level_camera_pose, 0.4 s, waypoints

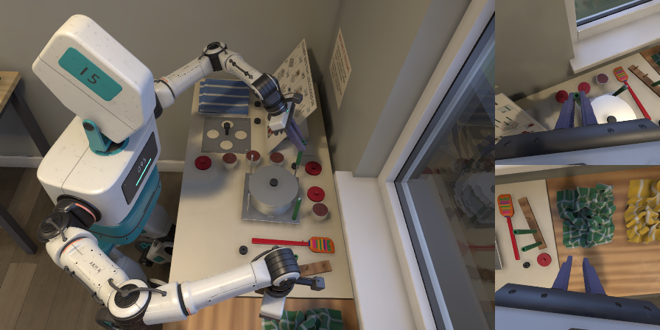R 104 979 314, 0 100 0, -25 0 -97, 26. L 227 951 847, 55 82 -14, -25 0 -97, 14. Base. Camera 1172, 4 78 62, 100 -5 0
R526745328500600500475500403026 L557738462555582486475500403014 B500500500

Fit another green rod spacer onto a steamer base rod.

R526745329 L557757462555582486475500403000
